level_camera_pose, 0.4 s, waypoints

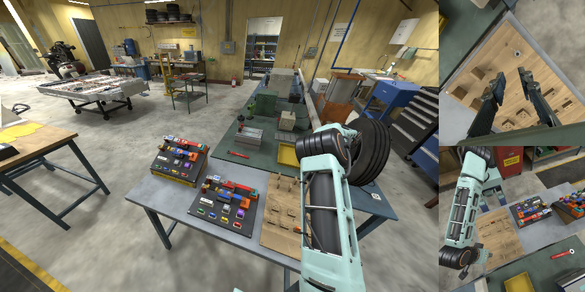R 507 586 494, -1 100 -1, 63 0 -77, 30. Base. Camera 691, 0 59 81, 100 0 0
R627647373499600499563500423030 B500500500

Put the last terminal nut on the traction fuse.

R635659373500600500579500439030
